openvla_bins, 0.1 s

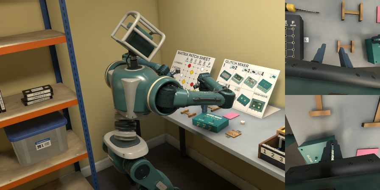R 378 94 1770, 8 92 38, 73 -31 60, 8. L 236 2 1882, 51 72 47, 37 31 -88, 40. Base. Camera 828, -9 -93 -37

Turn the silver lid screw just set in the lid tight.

128 128 128 132 170 145 0 128 128 128 128 128 128 92 128 128 128
